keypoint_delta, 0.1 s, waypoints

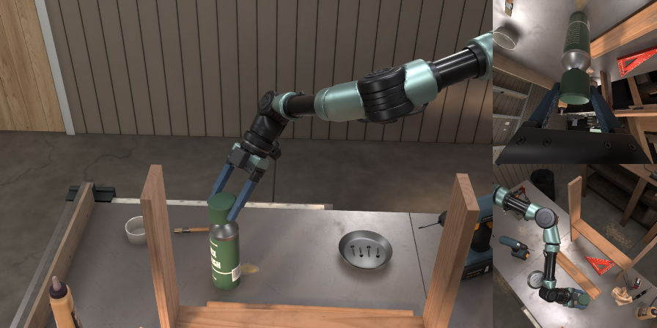R -70 877 996, -49 76 -42, 65 0 -76, 58. Camera 1113, -1 61 79, 100 2 0

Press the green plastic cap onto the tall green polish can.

R499525503505502494500501502
